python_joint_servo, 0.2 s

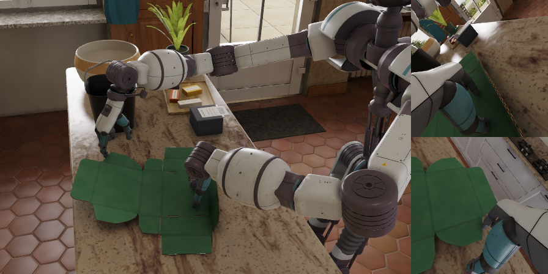R joints 73 31 -56 64 63 -77 -5, 848 -231 85, -21 -14 -97, 84 48 -25, 56, tips 21 7 153, 19 113 154, 9 54 93. L joints 81 39 -90 94 105 -53 -64, 634 31 24, 15 -4 -99, 26 97 0, 38, tips 22 -18 153, 22 -97 155, 9 -55 93. Torso joints 568. Base. Camera 947 1042 938, -27 -79 -55, -95 30 3
right.servo_j([1.268, 0.538, -0.970, 1.125, 1.103, -1.342, -0.093])
right.gripper.move(0.056)
right.move_thumb(0.021, 0.007, 0.153)
right.move_index(0.019, 0.113, 0.154)
right.move_middle(0.009, 0.054, 0.093)
left.servo_j([1.407, 0.686, -1.565, 1.642, 1.834, -0.923, -1.113])
left.gripper.move(0.038)
left.move_thumb(0.022, -0.018, 0.153)
left.move_index(0.022, -0.097, 0.155)
left.move_middle(0.009, -0.055, 0.093)
torso.move(0.568)
base.move(0.000, 0.000, 0.000)

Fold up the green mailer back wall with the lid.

right.servo_j([1.283, 0.547, -0.961, 1.157, 1.122, -1.381, -0.090])
right.gripper.move(0.041)
right.move_index(0.025, 0.102, 0.155)
left.servo_j([1.400, 0.679, -1.577, 1.633, 1.815, -0.913, -1.111])
left.gripper.move(0.043)
left.move_thumb(0.025, -0.018, 0.154)
left.move_index(0.021, -0.108, 0.155)
left.move_middle(0.009, -0.054, 0.093)
torso.move(0.566)
